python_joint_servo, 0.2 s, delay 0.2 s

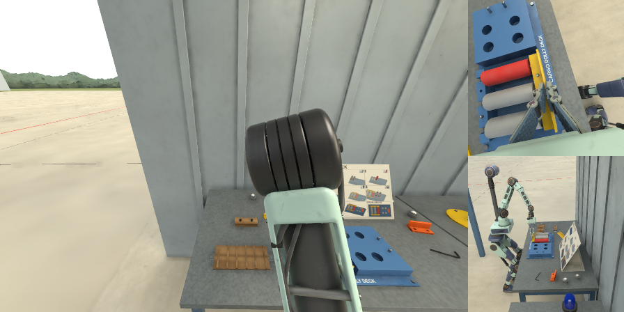R joints -33 24 -50 133 -20 26 95, 368 -197 71, 0 -46 -89, -100 1 -1, 4. Torso joints 301. Base. Camera 13 135 664, 91 0 -41, 0 -100 0
arm.servo_j([-0.573, 0.419, -0.868, 2.318, -0.345, 0.447, 1.656])
arm.gripper.move(0.004)
torso.move(0.301)
base.move(0.000, 0.000, 0.000)

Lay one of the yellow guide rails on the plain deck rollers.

arm.servo_j([-0.569, 0.421, -0.864, 2.316, -0.342, 0.448, 1.654])
arm.gripper.move(0.019)
